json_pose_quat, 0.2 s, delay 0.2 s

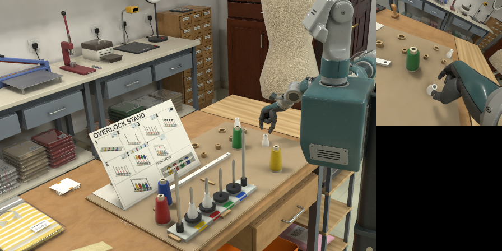R 421 -530 93, 13 22 -97, 87 -50 0, 22, tips 15 21 124, 15 73 126, 7 44 74, -10 41 66, -22 39 60. Base. Camera -174 1250 941, 44 -80 -40, -89 -46 -6
{"arm": {"position": [0.421, -0.530, 0.093], "rotation": [0.063, -0.859, -0.497, -0.109], "gripper": 0.022, "thumb": [0.015, 0.021, 0.124], "index": [0.015, 0.073, 0.126], "middle": [0.007, 0.044, 0.074], "ring": [-0.010, 0.041, 0.066], "little": [-0.022, 0.039, 0.060]}, "base": [0.000, 0.000, 0.000]}

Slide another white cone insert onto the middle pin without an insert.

{"arm": {"position": [0.422, -0.529, 0.073], "gripper": 0.023, "middle": [0.007, 0.043, 0.073], "ring": [-0.010, 0.040, 0.065], "little": [-0.021, 0.039, 0.060]}}
